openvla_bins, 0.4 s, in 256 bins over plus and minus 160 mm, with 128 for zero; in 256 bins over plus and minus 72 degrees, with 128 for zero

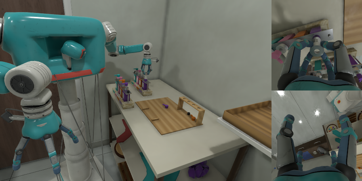R -241 170 408, -4 92 40, 75 -23 61, 126, tips 0 -73 123, 72 0 123, 0 72 123, -72 0 123. L 88 -150 1250, -4 92 40, 78 28 -56, 29, tips 0 21 122, 21 0 123, 0 -21 123, -21 0 122. Base. Camera 542, 4 -92 -40

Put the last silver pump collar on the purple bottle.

128 128 128 128 128 128 255 128 128 128 128 128 128 128 128 128 128 128 128 129 144 135 128 128 129 27 128 128 128 128 128 128 128 128 128 128 128 128 128 128 128
